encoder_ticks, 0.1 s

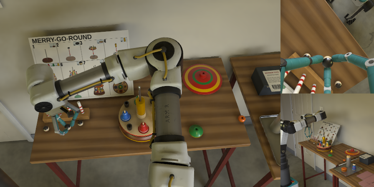R joints 112 16 -99 116 100 -79 -7, 482 80 111, 1 0 -100, -24 97 0, 18, tips 0 -15 198, 14 8 199, -13 8 199. Torso joints 261. Base. Camera -40 -152 979, 58 -7 -81, -18 -98 -4
3319,2234,919,3364,3189,1144,1972,18,0,-15,198,14,8,199,-13,8,199,261,0,0,2048

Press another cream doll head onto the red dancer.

3348,2350,926,3450,3216,1124,1941,3,0,-6,195,0,0,193,0,0,194,262,0,0,2048
